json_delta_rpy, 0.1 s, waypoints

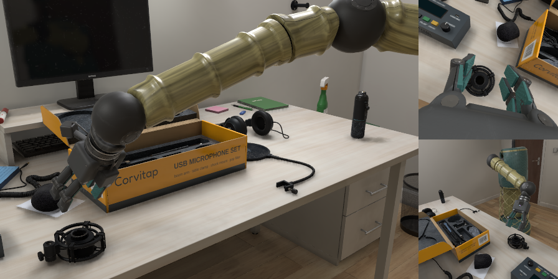R 1109 -71 130, 53 -37 -77, -57 -82 0, 63. Camera 768 670 496, 10 -94 -32, -99 -11 0

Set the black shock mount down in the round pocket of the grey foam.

{"arm": {"position": {"x": 2.9, "y": 9.8, "z": -9.2}, "rotation": {"roll": 0.0, "pitch": -0.4, "yaw": 0.2}, "grip": 0.57}}
